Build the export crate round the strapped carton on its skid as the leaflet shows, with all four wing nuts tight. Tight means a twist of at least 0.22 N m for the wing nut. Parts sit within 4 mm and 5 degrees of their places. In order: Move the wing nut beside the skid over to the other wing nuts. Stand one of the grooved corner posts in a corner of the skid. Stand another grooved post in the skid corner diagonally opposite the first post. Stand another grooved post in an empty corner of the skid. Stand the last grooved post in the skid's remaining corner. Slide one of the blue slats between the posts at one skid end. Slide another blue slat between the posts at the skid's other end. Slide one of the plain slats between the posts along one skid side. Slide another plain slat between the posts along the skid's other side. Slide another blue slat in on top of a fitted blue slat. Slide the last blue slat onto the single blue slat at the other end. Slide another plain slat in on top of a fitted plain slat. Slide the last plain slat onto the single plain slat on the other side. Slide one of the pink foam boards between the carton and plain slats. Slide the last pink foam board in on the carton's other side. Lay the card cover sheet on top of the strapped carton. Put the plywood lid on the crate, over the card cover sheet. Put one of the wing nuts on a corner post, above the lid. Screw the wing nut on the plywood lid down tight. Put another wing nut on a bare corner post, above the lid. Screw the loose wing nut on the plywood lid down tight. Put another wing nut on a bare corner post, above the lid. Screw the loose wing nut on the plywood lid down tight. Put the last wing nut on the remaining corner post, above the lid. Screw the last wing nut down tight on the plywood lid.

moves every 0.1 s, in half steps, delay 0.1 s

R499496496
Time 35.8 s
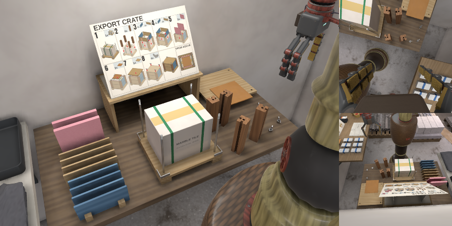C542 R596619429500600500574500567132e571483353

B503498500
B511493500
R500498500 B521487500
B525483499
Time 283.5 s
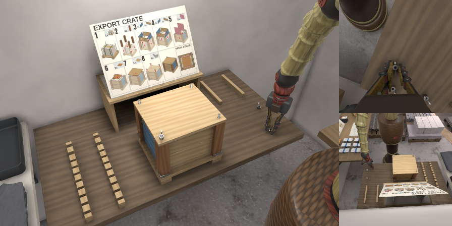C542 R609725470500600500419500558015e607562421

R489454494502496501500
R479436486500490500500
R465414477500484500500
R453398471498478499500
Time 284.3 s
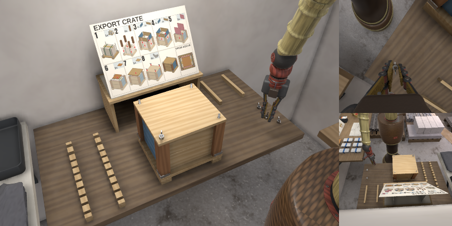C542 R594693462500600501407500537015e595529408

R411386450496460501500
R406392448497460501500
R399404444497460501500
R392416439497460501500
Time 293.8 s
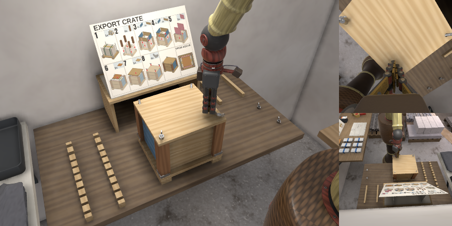C542 R532664436501600499522501598000e563509383

R585496511
R586498473
R566498449
R525498435
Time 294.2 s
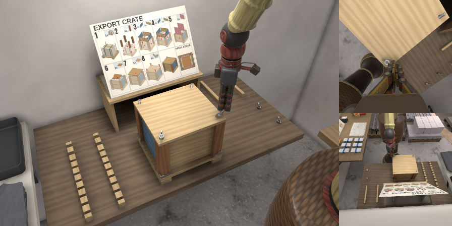C542 R548664435499600499522501598000e572506383

R485498433
R443500451
R419498476
R416498515
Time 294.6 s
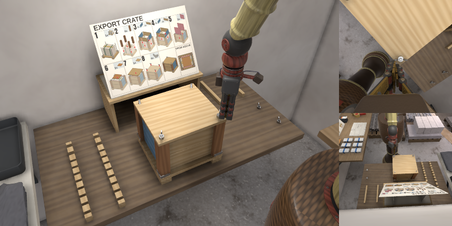C542 R543664426500600500522500598000e570504379

R432498544
R469498564
R509496567
R554496546
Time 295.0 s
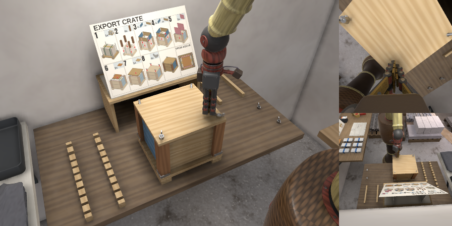C542 R532664436501600499522501598000e563509384

R579494521
R588498484
R577496461502500501530
R544484464
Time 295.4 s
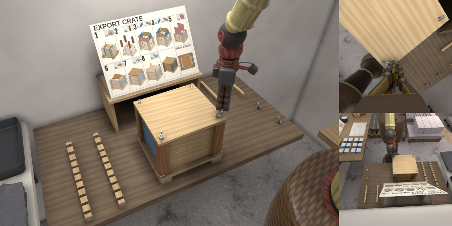C542 R548664436500600499522501598000e572507384

R513470481501500498500
R482468492
R463474491
R453486490
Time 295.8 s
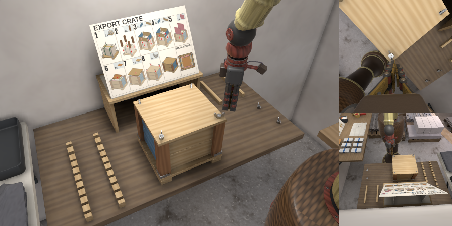C542 R546659434500600500522500598006e572503380

R455494489
R472500490
hold
hold
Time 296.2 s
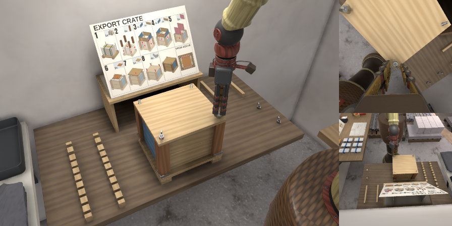C542 R540659432501600500522500598030e569504379

hold
hold
R501504498500498500500
R501512498500496500500
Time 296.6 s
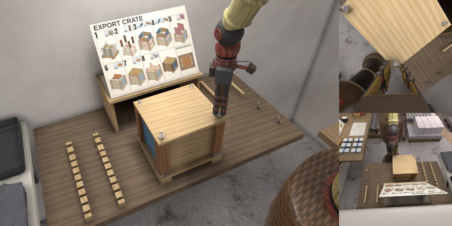C542 R540659432501600500522500598030e569504379

R503524497500494500500
R503530499499494502470
R503526499499494502500
R502516501
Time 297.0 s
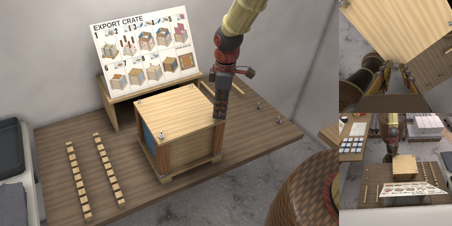C542 R540664432500600499518501598030e568506382

R503508499502498501500
hold
hold
hold
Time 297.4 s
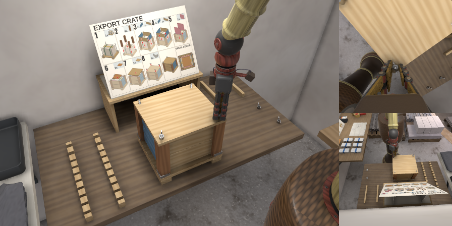C542 R541666432500600500517500599016e567508383

hold
hold
hold
R501496498500548500500
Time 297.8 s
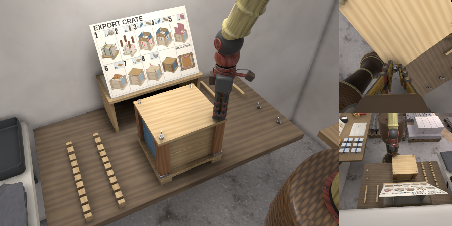C542 R541666432500600500517500599015e567508383

R501496496500596500500
R501496496500624500500
R501496498500626500500
R501496498500626500500
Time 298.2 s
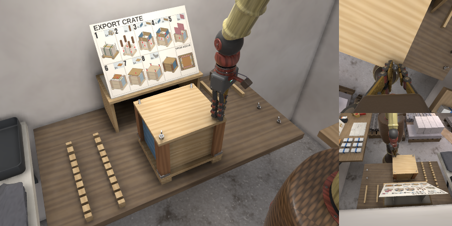C542 R541666432500600500579500561015e567508383

R501496498500622500500
R501496498500606500500
R501496498500588500500
R501496498500578500500
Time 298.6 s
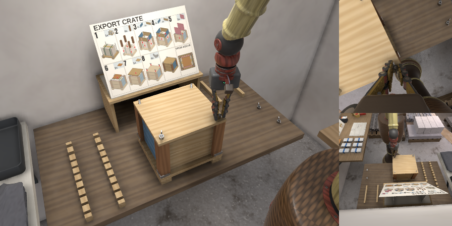C542 R541666432500600500600500491015e567508383

R501496498500576500500
R501496498500576500500
R501496498499574502500
R501496498499558502500
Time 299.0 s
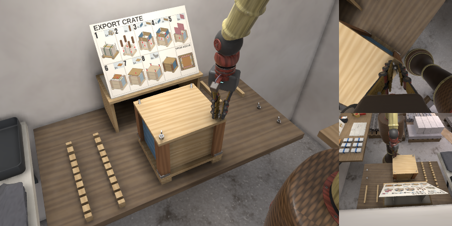C542 R541666432500600500583500444015e567508383

R501496498500480500500
hold
hold
hold
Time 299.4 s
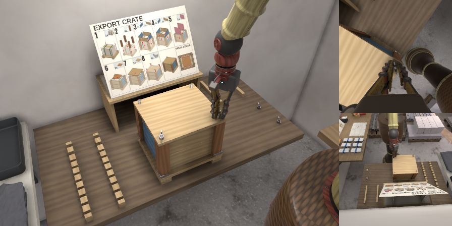C542 R541666432500600499587499451015e567508383

hold
R501496498500500500512
hold
hold
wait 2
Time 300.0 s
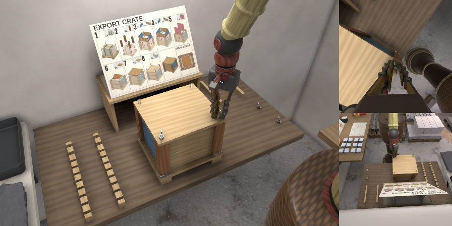C542 R540666432500600499587499451024e567508383

hold
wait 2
R503488497
R503476497
R503456499
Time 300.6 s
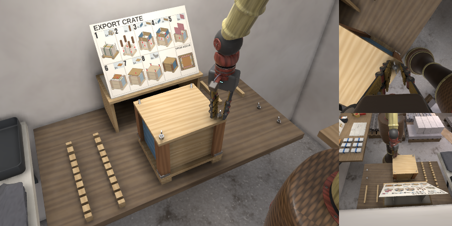C542 R541666432500600499587499451027e567508383

R506444502500498500500
R516440510
R531450515500496500500
R547472529500494500500
